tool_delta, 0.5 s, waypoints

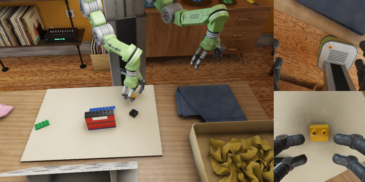R -34 785 757, 0 100 0, 57 0 82, 41, tips 19 -29 131, 18 29 131, -18 29 131, -18 -29 131. L 344 681 894, -1 100 0, -91 0 -42, 126, tips 18 74 147, 18 -74 147, -18 -74 147, -18 74 147. Base. Camera 824, -2 71 71, 100 2 0

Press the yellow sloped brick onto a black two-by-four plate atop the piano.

R500501513500500500501t500500500i500500500m500500501r500500501 L500500500 B500500500
